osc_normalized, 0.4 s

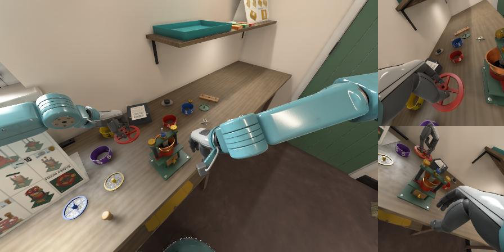R 403 -36 150, 0 0 -100, 88 48 0, 38, tips 15 21 124, 23 73 126, 6 73 125. L 512 259 138, -2 -20 -98, -100 9 0, 8, tips 15 -32 124, 15 -64 125, 6 -45 62. Base. Head 0 45. Camera 166 0 522, 71 0 -71, 0 -100 0

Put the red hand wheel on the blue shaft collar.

[0.000, 0.000, 0.000, 0.000, 0.000, 0.000, 0.22, 0.000, 0.000, 0.000, 0.000, 0.000, 0.000, 0.000, 0.000, 0.000, -0.024, -0.099, 0.236, -0.001, -0.001, -0.453, 1.00, 0.000, 0.000, 0.000, 0.000, 0.000, 0.000, 0.000, 0.000, 0.000, 0.000, 0.000, 0.000, 0.000, 0.000]
